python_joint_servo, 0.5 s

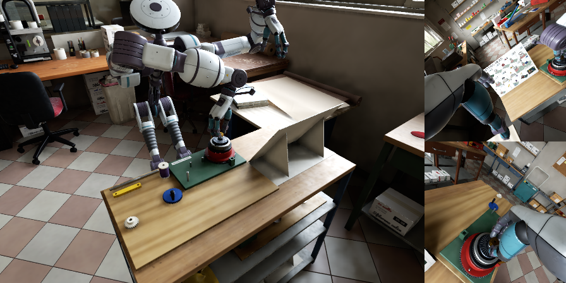R joints 143 7 -112 99 97 -103 158, 661 71 156, 1 0 -100, 28 -96 0, 19, tips 21 36 153, 34 76 154, 9 75 154. L joints 123 95 -49 123 96 -95 30, 477 484 423, 0 0 -100, -100 0 0, 119, tips 21 14 152, 30 -130 154, 6 -130 154. Torso joints 398. Base. Camera 1467 -424 746, -72 41 -56, 49 87 0
right.servo_j([2.495, 0.121, -1.951, 1.726, 1.686, -1.803, 2.766])
right.gripper.move(0.019)
right.move_thumb(0.021, 0.036, 0.153)
right.move_index(0.034, 0.076, 0.154)
right.move_middle(0.009, 0.075, 0.154)
left.servo_j([2.151, 1.652, -0.851, 2.147, 1.680, -1.656, 0.517])
left.gripper.move(0.119)
left.move_thumb(0.021, 0.014, 0.152)
left.move_index(0.030, -0.130, 0.154)
left.move_middle(0.006, -0.130, 0.154)
torso.move(0.398)
base.move(0.000, 0.000, 0.000)

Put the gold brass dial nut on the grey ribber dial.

right.servo_j([2.495, 0.122, -1.952, 1.727, 1.685, -1.804, 2.765])
right.gripper.move(0.031)
right.move_thumb(0.021, 0.030, 0.154)
right.move_index(0.034, 0.083, 0.154)
right.move_middle(0.009, 0.083, 0.154)
